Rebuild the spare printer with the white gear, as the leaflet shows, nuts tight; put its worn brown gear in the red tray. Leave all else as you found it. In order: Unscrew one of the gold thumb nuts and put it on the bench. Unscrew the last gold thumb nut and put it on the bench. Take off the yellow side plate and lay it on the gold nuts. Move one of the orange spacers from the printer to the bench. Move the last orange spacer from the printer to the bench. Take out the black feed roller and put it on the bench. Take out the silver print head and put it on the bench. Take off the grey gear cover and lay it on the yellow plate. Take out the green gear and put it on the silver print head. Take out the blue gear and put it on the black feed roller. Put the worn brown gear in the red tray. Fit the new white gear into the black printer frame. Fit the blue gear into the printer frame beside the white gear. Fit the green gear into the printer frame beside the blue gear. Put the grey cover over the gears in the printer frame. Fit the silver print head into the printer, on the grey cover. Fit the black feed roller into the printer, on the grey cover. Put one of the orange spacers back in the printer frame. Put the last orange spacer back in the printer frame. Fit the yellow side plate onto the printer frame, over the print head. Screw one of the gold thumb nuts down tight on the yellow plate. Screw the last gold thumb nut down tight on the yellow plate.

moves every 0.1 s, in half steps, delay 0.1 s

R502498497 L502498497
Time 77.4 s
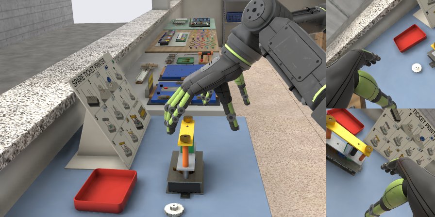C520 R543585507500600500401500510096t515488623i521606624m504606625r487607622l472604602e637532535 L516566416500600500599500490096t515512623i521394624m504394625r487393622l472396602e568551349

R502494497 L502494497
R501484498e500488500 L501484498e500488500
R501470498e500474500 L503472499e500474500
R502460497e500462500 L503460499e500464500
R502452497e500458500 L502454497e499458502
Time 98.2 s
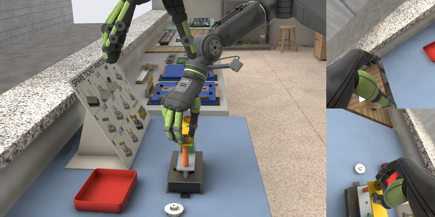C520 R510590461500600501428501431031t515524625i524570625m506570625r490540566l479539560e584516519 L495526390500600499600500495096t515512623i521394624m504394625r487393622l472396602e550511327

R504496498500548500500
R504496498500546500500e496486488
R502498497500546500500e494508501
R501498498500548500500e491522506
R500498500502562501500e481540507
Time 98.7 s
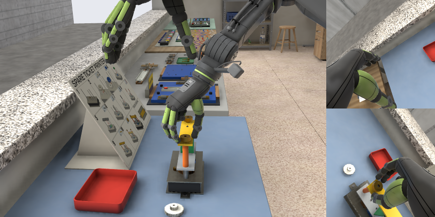C520 R510590460501600501403501474031t515524625i524570625m506570625r490540566l479539560e583508514 L495526390500600499600500495096t515512623i521394624m504394625r487393622l472396602e550511327

R501498498502582501500e465554500
R501498498500596500500e450540479
R501498498500606500500
R501496498502612501500
R502498497503614499500e432492416
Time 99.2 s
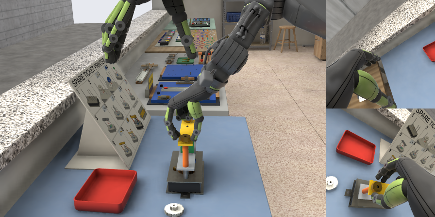C520 R510590461500600500421500561031t515524625i524570625m506570625r490540566l479539560e570515506 L495526390500600499600500495096t515512623i521394624m504394625r487393622l472396602e550511327

R504498498503612499500
R504498498503612499500e448508421
R504498498501612498500e455508423
R504498498500612500500
R504498498500610500500e469526448
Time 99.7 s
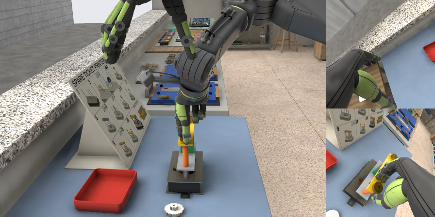C520 R510590460501600500504500600031t515524625i524570625m506570625r490540566l479539560e558516489 L495526390500600500600500495096t515512623i521394624m504394625r487393622l472396602e550511327

R504500500501610498500e475520449
R503498499501594498500e483502452
R503498499500566500500e491474445
R503494499501538503500e497464451
R503494499501516503500
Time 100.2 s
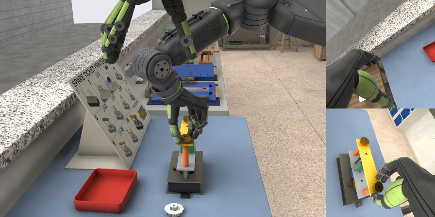C520 R511590460501600499577500564031t515524625i524570625m506570625r490540566l479539560e553516476 L495526390500600500600500495096t515512623i521394624m504394625r487393622l472396602e550511327

hold
hold
hold
hold
R503498499500498500500t500506500i500495500m500496500
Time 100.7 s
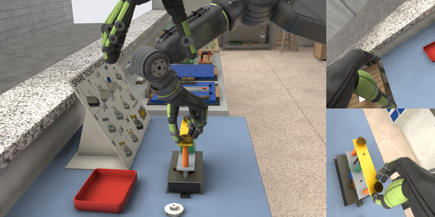C520 R511590460500600499579500561031t515524625i524570625m506570625r490540566l479539560e553514473 L495526390500600500600500495096t515512623i521394624m504394625r487393622l472396602e550511327

R503498499500494500500
R503498499500494500500i500495500m500496500e498510503
R503498499500494500500t499500500i500494500m500496501e497512505
R503500499500494500500i500495500m500496501e497508501
R503498499500492500500i500494500m500495500
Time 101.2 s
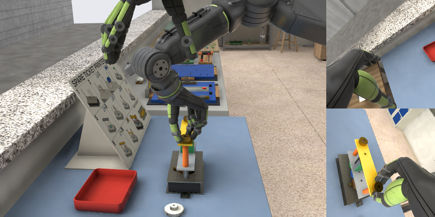C520 R511590460501600499576500565022t515527625i524563626m506565626r490540566l479539560e553515474 L495526390500600500600500495096t515512623i521394624m504394625r487393622l472396602e550511327

R503498499500484500500i500499500m500494500
R503498499500472500500t500503499i500498499m500498499
R501498498500450500500t501511497i499495498m500496498r500500499l500500499
R501498498500428500500t501518495i498492497m500495496r500500497l501500497
R502498501500410500500m500494497
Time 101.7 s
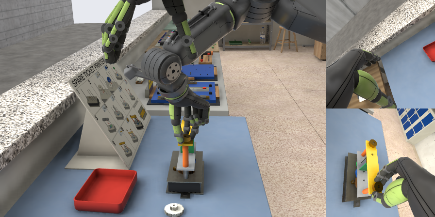C520 R511590460501600500546500589018t516528624i524561626m506562625r490540565l479539559e555511476 L495526390500600500600500495096t515512623i521394624m504394625r487393622l472396602e550511327

R502496501498398499500t500515496i498491497r500500497e521490553
R503496499498394499500t501517495m500493497r500500497l501500497e525512578
R502496501499394502500t501519495i499489497m499492497e531514583
R502496501499394502500t501520493i498488496m499491496r500500497e539516585
R500496500499394502500r500500497l500500498
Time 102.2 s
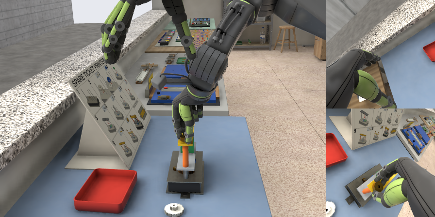C520 R510590460501600500459500591018t516529624i524561626m506561625r490540561l480539555e561510491 L495526390500600500600500495096t515512623i521394624m504394625r487393622l472396602e550511327

R500496500499394502500i498489496l500500498
R502496501500394500500r500501498e561536589
R502496501500394500500l500501498
R501496503498396499500
R501496503497410501500t500520494r499501499
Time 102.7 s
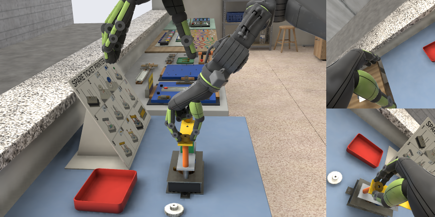C520 R510590460501600501400501503017t516529624i525561625m506561625r491541558l479540552e580519517 L495526390500600500600500495096t515512623i521394624m504394625r487393622l472396602e550511327

R502496501497422501500
R502498501498430499500m500492497r499501499l500501500
R501498503498434499500
R501496503500436500500
R501496503500436500500m500491496r500501499l500501499e492546505
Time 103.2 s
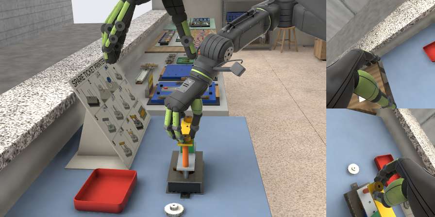C520 R510590460500600501417501444017t515529624i525561625m506562625r490542557l478541551e586523522 L495526390500600500600500495096t515512623i521394624m504394625r487393622l472396602e550511327

R501498503498432499500e486564503
R502498501497426498500
R502498501498420496500
R502498501499410497500
R502498501498400499500e432518447
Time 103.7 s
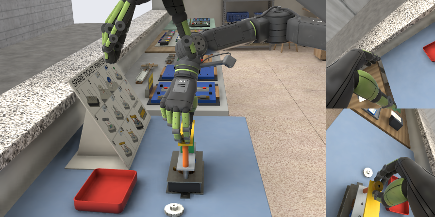C520 R510590460499600501483501401017t515530624i525562626m506562625r490542556l478542551e578536519 L495526390500600500600500495096t515512623i521394624m504394625r487393622l472396602e550511327

R502498501499394497500
R503496499499392497500
R503498499499392497500e426504410
R503498499499392497500
R503496499501394498500
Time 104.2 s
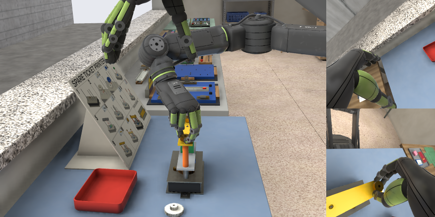C520 R510590460499600499568500426017t515530624i525561625m506563625r490542556l478542551e562538503 L495526390500600499600500495096t515512623i521394624m504394625r487393622l472396602e550511327

R503498499501394498500e456488415
R503498499501394498500e466460421
R503496499501396498500e475454433
R504496500501420498500
R504496500501450498500e495482478
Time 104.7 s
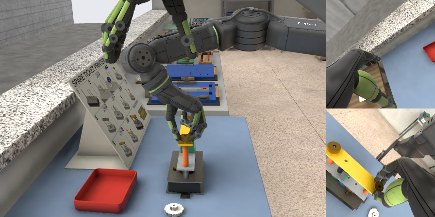C520 R511590460500600499599500515017t515530624i525561625m506562625r490542556l478542551e552531484 L495526390500600500600500495096t515512623i521394624m504394625r487393622l472396602e550511327

R504496500501476498500
R504496498500492500500
hold
hold
R504496500500504500500t502515496i498492498m500493498
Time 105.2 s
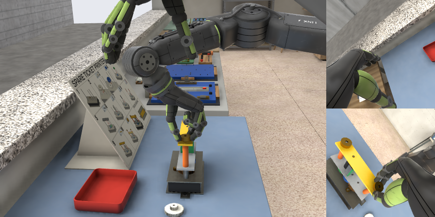C520 R511590460501600499595500531017t514529624i525560625m506562625r490542556l478542551e552528482 L495526390500600500600500495096t515512623i521394624m504394625r487393622l472396602e550511327

R503496499500512500500t501505499i499497499m500497499
R503496499500530500500t500499500i500501500m500501500
R503498499502550501500t500497500i500503500m500503500
R503498499502576501500t500495500i500505500m500505500e506512520
R504498498500600500500t501494500i500509500m500506500r500500503l500498504
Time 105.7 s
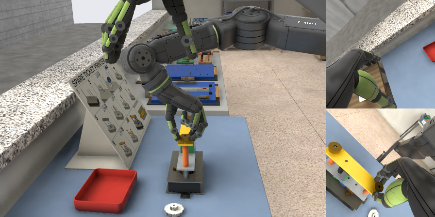C520 R511590460500600500600500493023t514526624i525563626m507566626r490542556l478542551e553531485 L495526390500600500600500495096t515512623i521394624m504394625r487393622l472396602e550511327

R503498499500610500500t501497500i499509500r500499504l500499503e528506562
R502498501500612500500i499505500r500498507l501498506
R502496501500612500500t500501500i499501500r500499504l500499502e552492583
R503496499501612503500r500501504l501498503
R503498499501612503500t500501500i500499500r500500502l501499503e571484583
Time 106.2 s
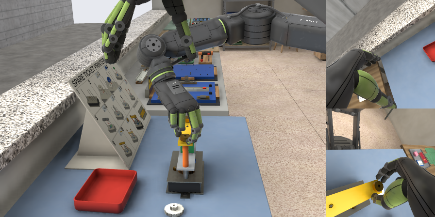C520 R510590460500600500552500415033t515523624i524571626m507570626r490541562l478540556e561530501 L495526390500600500600500495096t515512623i521394624m504394625r487393622l472396602e550511327

R503498499499610502500r500500502l501500504
R503498499499606502500l500500502e567472555
R501498498502600501500r500499501
R502496497502586501500r500499501
R503496495499570502500
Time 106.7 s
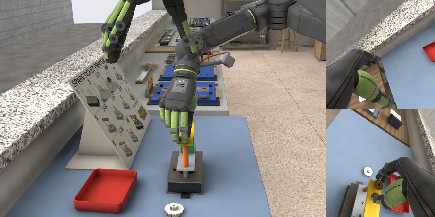C520 R510590461500600501451501413032t515524624i524570626m507570626r490540565l478539559e582521519 L495526390500600499600500495096t515512623i521394624m504394625r487393622l472396602e550511327

R502496497499562502500r500500501e515444491
R501496498500560500500
R501496498500554500500e497436467
R504498498500548500500
R504498498500546500500e496486488
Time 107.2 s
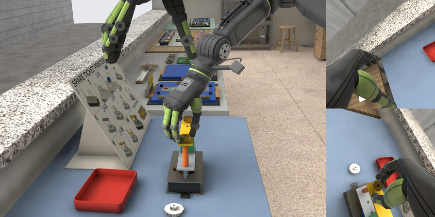C520 R510590461500600501415500447032t515524624i524570626m507570626r490540566l478539559e584508515 L495526390500600499600500495096t515512623i521394624m504394625r487393622l472396602e550511327

R501498498500546500500e493508500
R501498498500548500500e490526508
R501498498502564501500e481542507
R501498498502584501500e467554501
R501496498500598500500e447538475
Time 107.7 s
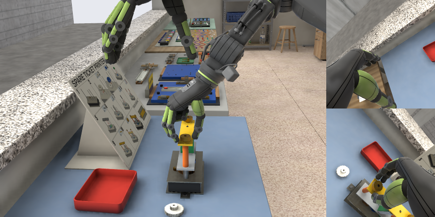C520 R510590461500600501400500506032t515524624i524570626m507570626r490540566l478539559e580514515 L495526391500600499600500495096t515512623i521394624m504394625r487393622l472396602e550511327

R501496498500608500500
R501498498502612501500e429490421
R502498497503612499500
R502498497501612498500e439502416
R505500496501612498500
